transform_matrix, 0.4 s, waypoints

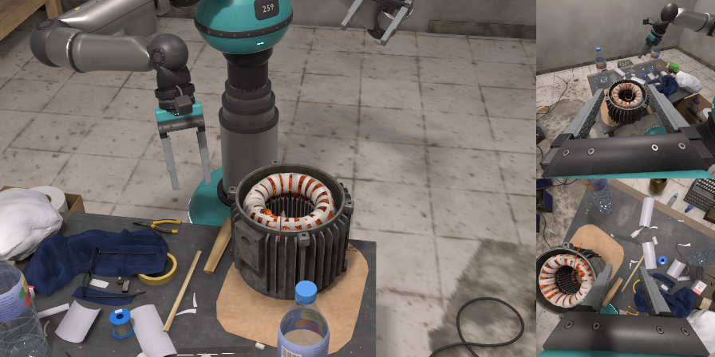R 343 -367 334, 34 -8 -94, -39 -92 -6, 48. L 304 88 489, 29 -87 -41, -92 -37 14, 80. Camera 1127 -777 1000, -64 48 -61, 60 80 0
right matrix: 0.858 -0.389 0.336 0.343 -0.384 -0.920 -0.083 -0.367 0.341 -0.058 -0.938 0.334; gripper: 0.048
left matrix: 0.271 -0.918 0.289 0.304 -0.336 -0.371 -0.866 0.088 0.902 0.137 -0.409 0.489; gripper: 0.080

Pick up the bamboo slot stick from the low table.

right matrix: 0.740 -0.643 0.199 0.291 -0.619 -0.766 -0.172 -0.371 0.263 0.004 -0.965 0.196; gripper: 0.031
left matrix: 0.270 -0.918 0.289 0.304 -0.336 -0.371 -0.866 0.088 0.902 0.137 -0.409 0.489
